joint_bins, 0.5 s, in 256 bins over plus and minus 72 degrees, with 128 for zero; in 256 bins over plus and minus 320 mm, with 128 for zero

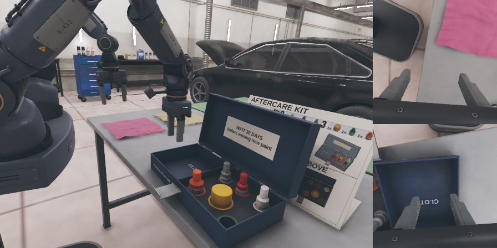R joints 4 44 20 97 -43 54 32, 488 -137 135, 0 0 -100, -15 99 0, 49. L joints -29 13 -23 130 -19 39 -50, 332 183 190, 4 -6 -100, 94 33 2, 80. Torso joints 570. Base. Camera 247 -770 403, 38 87 -32, 92 -39 4

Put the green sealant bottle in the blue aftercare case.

128 128 128 128 128 128 128 114 143 112 119 129 118 139 98 184 128 128 128 128
